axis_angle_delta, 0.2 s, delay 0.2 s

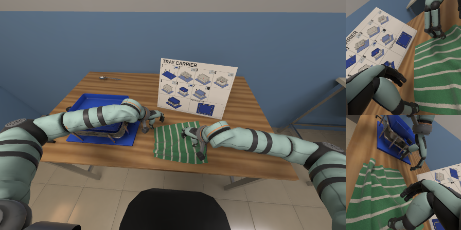R 386 -48 84, 1 0 -100, 71 71 0, 50, tips 12 8 104, 18 70 105, 3 71 105. L 471 115 84, 0 0 -100, -77 63 0, 50, tips 13 -8 104, 18 -70 105, 3 -70 106. Base. Head 4 44. Camera 140 6 581, 62 5 -78, 7 -100 -1

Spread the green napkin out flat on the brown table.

right position: -2.4 4.2 -1.0; rotation: 0.01 0.02 1.00 17.0; gripper: 5.0; thumb: 0.0 0.0 0.0; middle: 0.0 0.0 0.0
left position: 0.7 -1.0 -1.0; rotation: -0.02 -0.02 -1.00 15.1; gripper: 5.0; thumb: 0.0 0.0 0.0; index: 0.0 0.0 0.0; middle: 0.0 0.0 0.0
base: 0.0 0.0 0.0
head: -0.2 0.0
